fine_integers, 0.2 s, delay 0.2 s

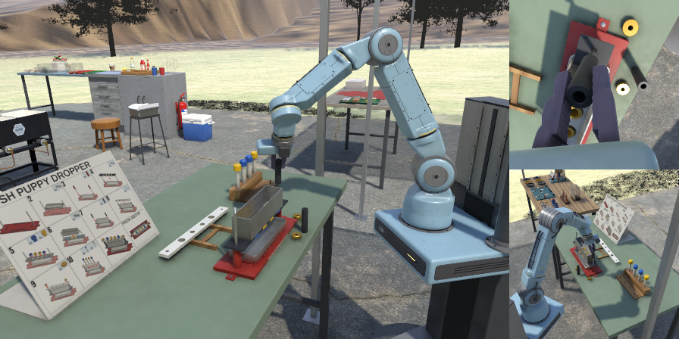R 508 -119 203, -3 -35 -94, -100 9 0, 19. Camera 799 1012 596, -17 -93 -33, -98 19 -2
50817,-11901,20266,19282,-21103,3505,1885

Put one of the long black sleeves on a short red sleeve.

50856,-11937,14976,19273,-21100,3498,1075
